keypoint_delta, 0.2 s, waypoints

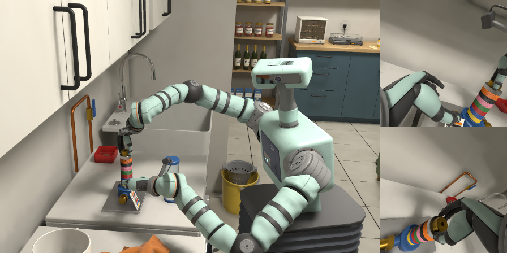R -224 635 1391, 0 100 0, -63 0 78, 26, tips 7 19 104, 20 59 105, 6 57 104. L -179 684 1251, -29 40 87, 95 0 31, 41, tips 13 -3 104, 12 -76 105, 5 -37 62. Base. Camera 832, 1 36 93, 100 -2 0

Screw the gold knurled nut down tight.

R500499501515501510485501489t499497499i500504500m500502500 L501499501495501499504501501t500500500i500500500m500501500 B500500500
